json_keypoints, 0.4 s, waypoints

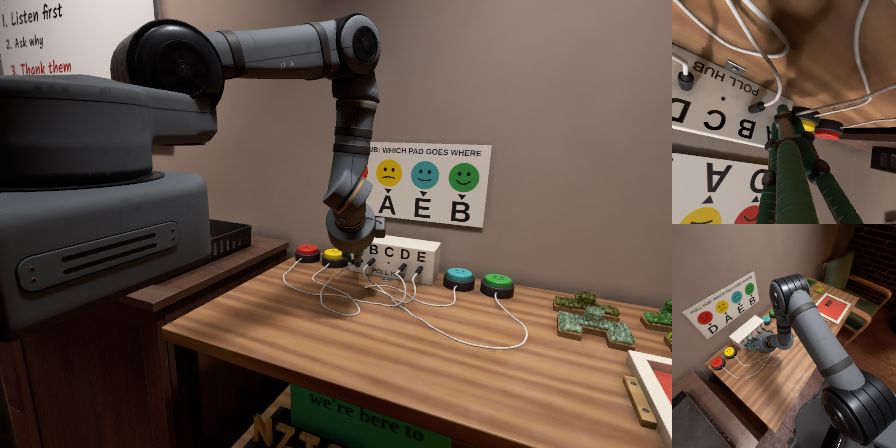R 687 -14 54, 71 23 -66, -70 25 -67, 15. Base. Camera -139 -351 356, 88 41 -24, 43 -90 2
{"arm": {"points": [601.6, -41.3, 133.6, 699.4, -18.0, 65.7, 675.1, -9.2, 42.6]}, "base": [0.0, 0.0, 0.000]}

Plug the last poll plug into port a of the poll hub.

{"arm": {"points": [616.2, -41.9, 135.4, 708.4, -16.1, 62.3, 694.3, -11.1, 49.0]}}
